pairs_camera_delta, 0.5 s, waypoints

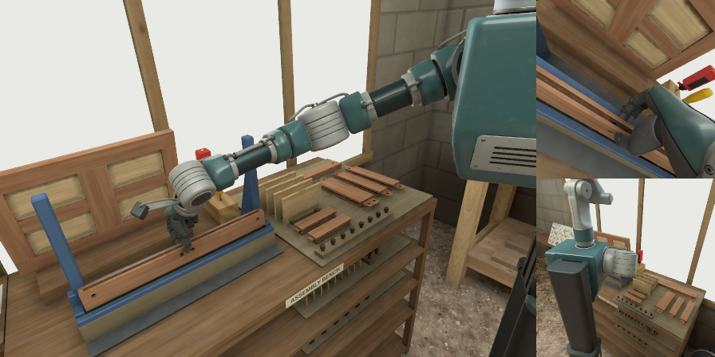R -204 157 748, 7 90 44, -59 -32 74, 19, tips 15 29 124, 24 63 126, 6 63 125, -10 43 56, -22 41 51. Base. Camera 567, -8 -90 -43

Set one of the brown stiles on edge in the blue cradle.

position x=+0 y=+1 z=+1 grip=+6 thumb thumb_x=+0 thumb_y=-3 thumb_z=-1 index index_x=+0 index_y=+3 index_z=+0 middle middle_x=+0 middle_y=+2 middle_z=+0 ring ring_x=+0 ring_y=-1 ring_z=+0 little little_x=+1 little_y=+0 little_z=+0 | base forward=+0 left=+0 turn_left=+0.0
